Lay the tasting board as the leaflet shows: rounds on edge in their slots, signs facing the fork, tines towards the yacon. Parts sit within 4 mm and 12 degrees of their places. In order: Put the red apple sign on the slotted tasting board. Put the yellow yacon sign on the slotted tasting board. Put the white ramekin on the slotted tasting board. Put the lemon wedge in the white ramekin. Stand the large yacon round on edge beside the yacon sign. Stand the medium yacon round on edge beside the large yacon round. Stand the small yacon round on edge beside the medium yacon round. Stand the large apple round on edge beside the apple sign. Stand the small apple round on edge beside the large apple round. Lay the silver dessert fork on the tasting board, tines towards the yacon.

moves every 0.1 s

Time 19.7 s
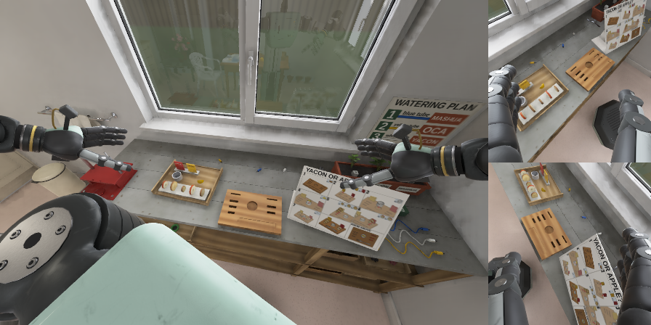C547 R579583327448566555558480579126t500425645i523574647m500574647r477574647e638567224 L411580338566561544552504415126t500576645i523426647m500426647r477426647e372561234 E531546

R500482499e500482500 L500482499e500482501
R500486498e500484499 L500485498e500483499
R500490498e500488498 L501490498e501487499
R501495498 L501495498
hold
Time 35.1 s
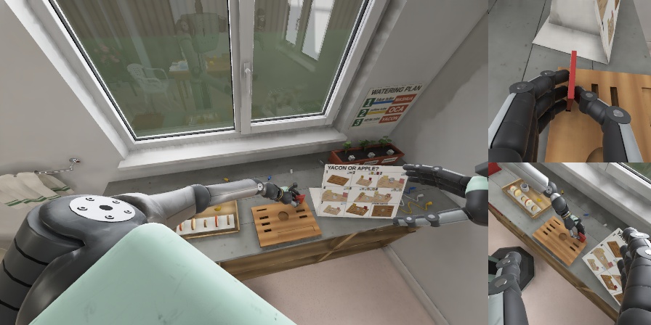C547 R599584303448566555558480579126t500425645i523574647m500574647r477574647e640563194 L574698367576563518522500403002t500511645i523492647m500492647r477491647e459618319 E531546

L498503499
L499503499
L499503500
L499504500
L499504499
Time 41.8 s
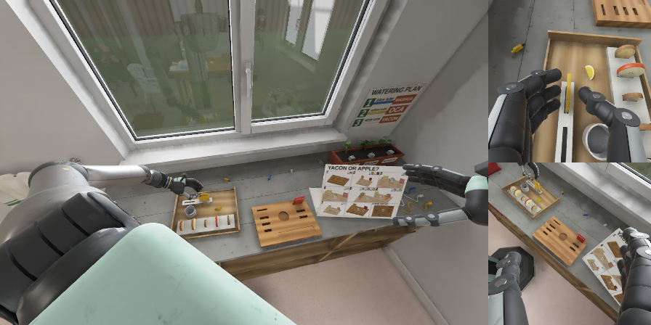C547 R600584303448566555558480579126t500425645i523574647m500574647r477574647e641563194 L439689372577563511515500401021t500520645i523481647m500481647r477481647e386581309 E531546

L501519500
L502525500
L501526500499500500500
L501522499
L500515499
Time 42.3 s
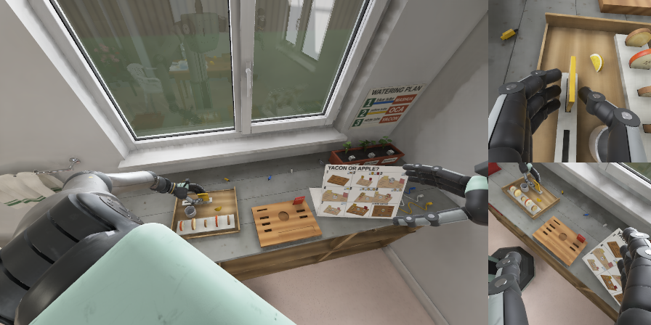C547 R600584303448566555558480579126t500425645i523574647m500574647r477574647e641563194 L440702372577563510514498401021t500520645i523481647m500481647r477481647e394593311 E531546

L500508498
hold
hold
Lt500499500i500503499m500503499r500503499
Lt500496500i500506499m500506499r500506499
Li500506500
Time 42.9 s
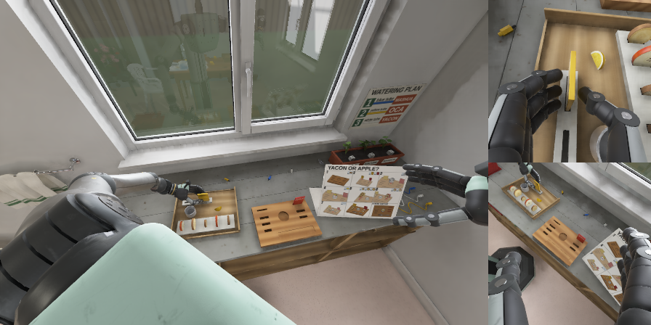C547 R600584303448566555558480579126t500425645i523574647m500574647r477574647e641563194 L440703372577563510514499401018t500520645i523483646m500483647r477483647e396594312 E531546

Lt500496500m500505500r500505500
Lt500496500i500504500m500504500r500504500
Lt500496500i500505500m500504500r500504500
Lt500496500i500505500m500505500r500505500
Lt500496500i500505500m500504500r500505500
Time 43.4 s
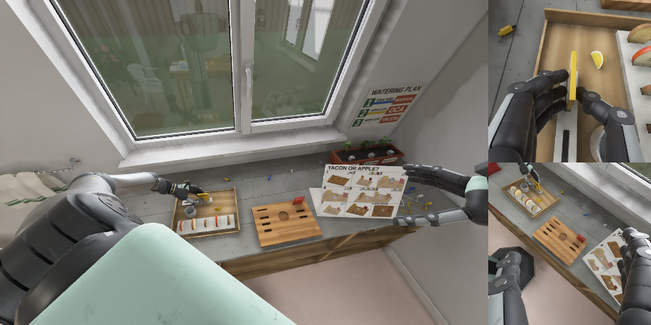C547 R600584303448566555558480579126t500425645i523574647m500574647r477574647e641563194 L440703372577563510514499401006t500514645i523490647m500490646r477490646e396594312 E531546

Lt500496500i500505500m500505500r500505500
Lt500501500i500502500m500502500r500501500
L500499499t500497498i500501499m500501499r500501499
Lt500493497i500502498m500502498r500503498
hold
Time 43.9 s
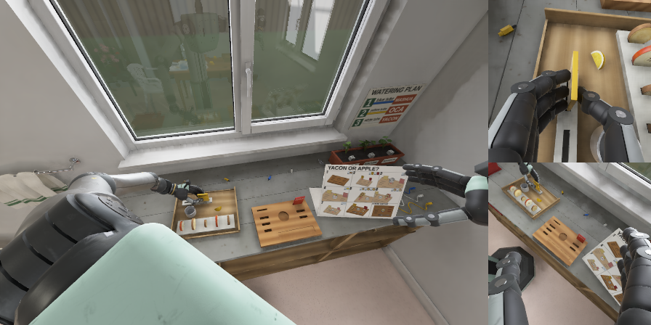C547 R600584303448566555558480579126t500425645i523574647m500574647r477574647e641563194 L440703372577563510514499401003t500513645i523492647m500492646r477492647e396594312 E531546

Li500503499
hold
Lm500503499
hold
L500496499
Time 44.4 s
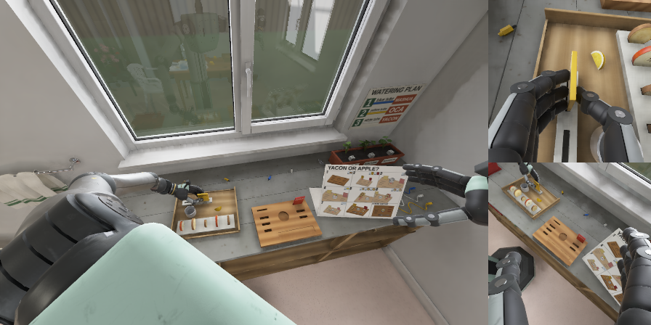C547 R600584303448566555558480579126t500425645i523574647m500574647r477574647e641563194 L440703372577563510514499401002t500512644i523492647m500492646r477492646e396594312 E531546

L501484498e489485499
L506472497e481474497
L521471494e483474497
L538476490501499500500
L549486488
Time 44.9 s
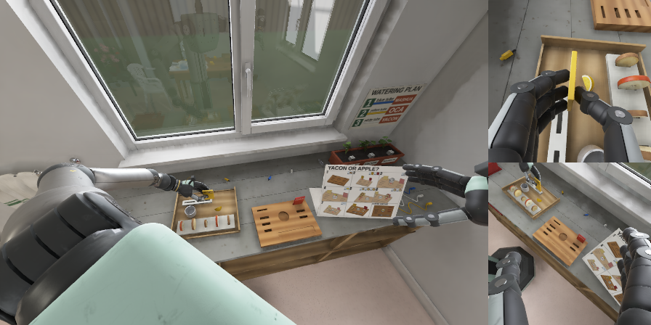C547 R600584303448566555558480579126t500425645i523574647m500574647r477574647e641563194 L449692371576563511515499401002t500512644i523492647m500492646r477492646e388583310 E531546

L554495488501498499500
L555499488
L554500487500498500500
L554499487501498500500
L554499488
